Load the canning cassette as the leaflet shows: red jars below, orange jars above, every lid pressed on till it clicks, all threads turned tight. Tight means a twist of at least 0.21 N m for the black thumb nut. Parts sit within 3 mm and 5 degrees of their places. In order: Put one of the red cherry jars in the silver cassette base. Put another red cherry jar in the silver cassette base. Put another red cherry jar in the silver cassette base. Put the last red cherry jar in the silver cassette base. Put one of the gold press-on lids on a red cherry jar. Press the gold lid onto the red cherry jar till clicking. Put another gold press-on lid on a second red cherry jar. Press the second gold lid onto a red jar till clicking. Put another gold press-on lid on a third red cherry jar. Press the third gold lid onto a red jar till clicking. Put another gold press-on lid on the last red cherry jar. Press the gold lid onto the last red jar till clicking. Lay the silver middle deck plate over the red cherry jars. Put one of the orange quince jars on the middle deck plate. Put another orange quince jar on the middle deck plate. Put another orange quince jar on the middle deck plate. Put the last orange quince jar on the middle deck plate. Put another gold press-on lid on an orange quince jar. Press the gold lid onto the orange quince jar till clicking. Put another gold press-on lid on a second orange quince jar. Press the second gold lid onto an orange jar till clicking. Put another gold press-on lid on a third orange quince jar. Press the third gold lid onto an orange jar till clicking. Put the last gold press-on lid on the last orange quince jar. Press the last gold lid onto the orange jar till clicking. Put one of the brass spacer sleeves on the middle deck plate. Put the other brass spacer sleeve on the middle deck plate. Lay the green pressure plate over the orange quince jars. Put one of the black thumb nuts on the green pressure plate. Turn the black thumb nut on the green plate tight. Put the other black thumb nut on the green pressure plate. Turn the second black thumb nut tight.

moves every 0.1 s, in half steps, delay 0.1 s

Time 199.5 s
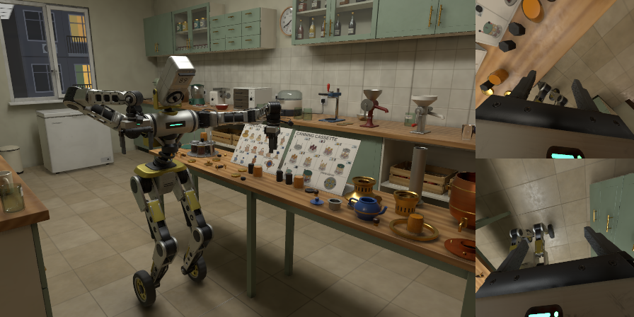C515 R398589596500600500424500435110e331535617 L548607669500600500467500406071e530572734

B555500500
B560500500
B563500500
B566500500
B569500500
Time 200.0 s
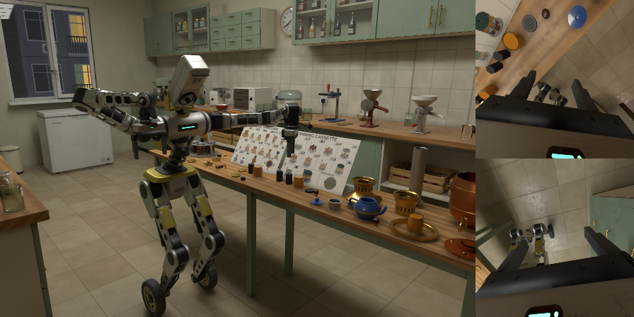C515 R418589573500600500424500435110e352535592 L568607646500600500467500406071e551572710

B572500500
B573500500
B574500500
B574500499
B574500499
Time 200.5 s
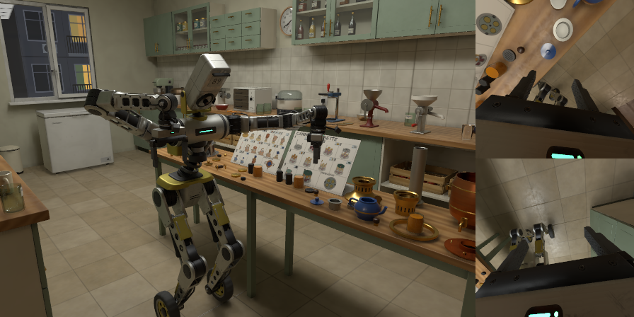C515 R443589543500600500424500435110e378535563 L593607616500600500467500406071e577572680

B573500500
B571500500
B569500500
B566500500
B563500500
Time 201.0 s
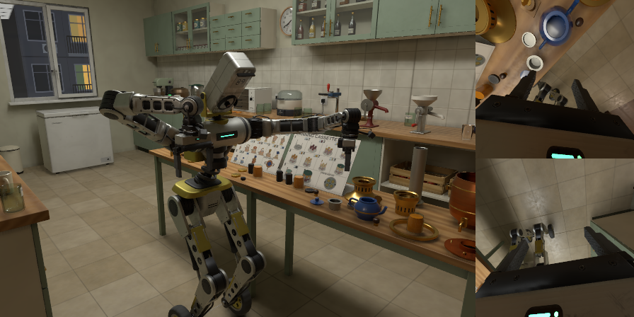C515 R468589514500600500424500435110e402535534 L618607587500600500467500406071e602572651

B559500500
B555500500
B550500500
B545500500
B539500500
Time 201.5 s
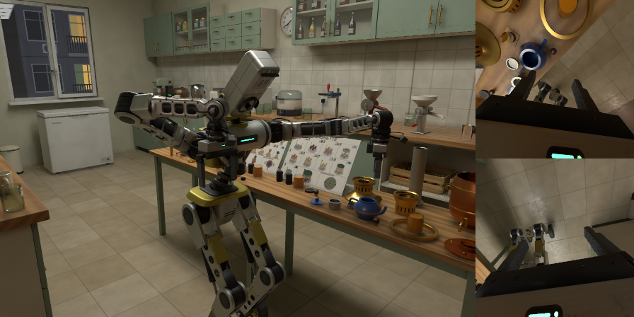C515 R488589492500600500424500435110e421535513 L638607565500600500467500406071e620572630

B533500500
B527500500
B520500500
B514500500
B507500500
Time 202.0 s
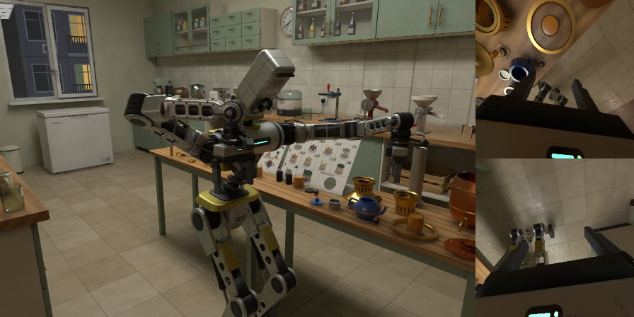C515 R498589480500600500424500435110e429535503 L648607553500600500467500406071e629572619

hold
hold
hold
hold
L504498500
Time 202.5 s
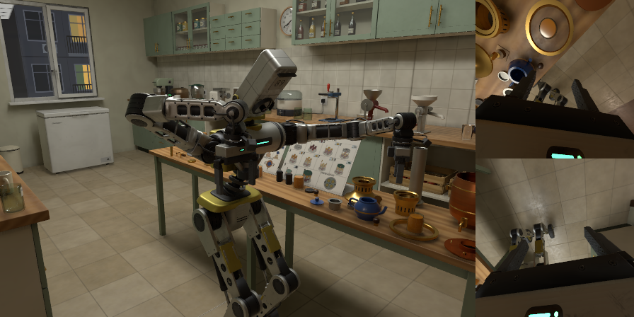C515 R498589480500600500424500435110e430535502 L648607553500600500467500406071e629572619

L525492503
L549488506
L574506511
L586530512
L576564509
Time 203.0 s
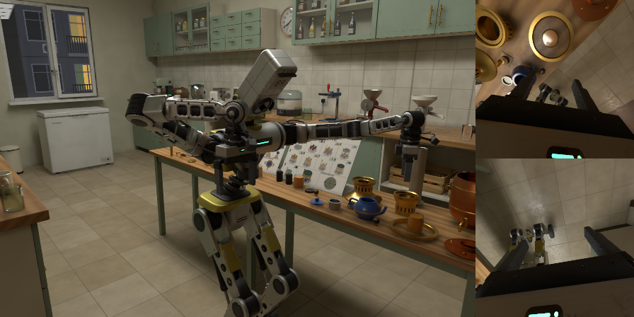C515 R498589480500600500424500435110e430535502 L660607554499600500467500406071e629572615

L555590507
L533606504
L521606504
L510586501
L504562502
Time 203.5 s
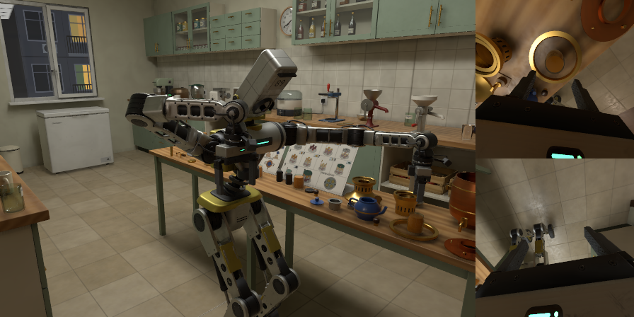C515 R498589480500600500424500435110e430535502 L671632556499600501467500406071e629581613

L500532500
hold
hold
L500500500
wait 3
L500520498
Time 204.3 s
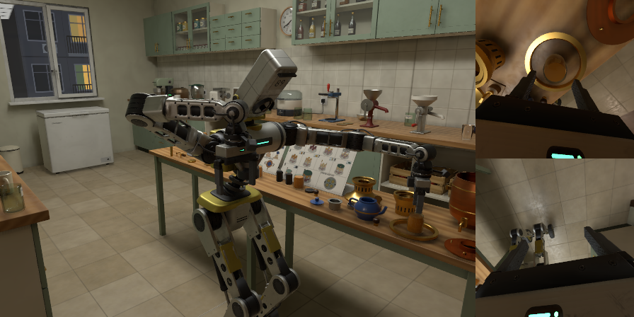C515 R498589480500600500424500435110e430535502 L671638556500600500467500406071e628583613

L500540498
L500556500
L500560500
L500552500
L500536500
